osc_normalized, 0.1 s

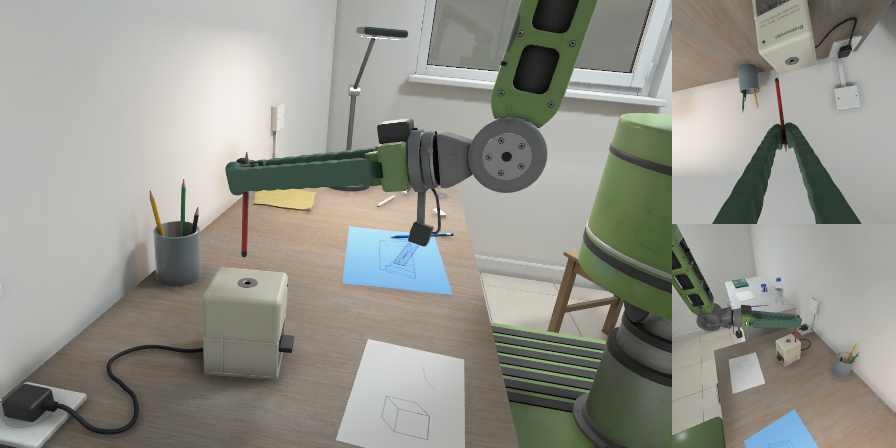R 280 -696 259, -16 -96 -24, 99 -16 -1, 3. Camera 850 -493 438, -92 -13 -37, -17 98 8

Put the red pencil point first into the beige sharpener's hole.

[0.012, 0.025, -0.012, 0.000, 0.000, 0.000, 1.00]
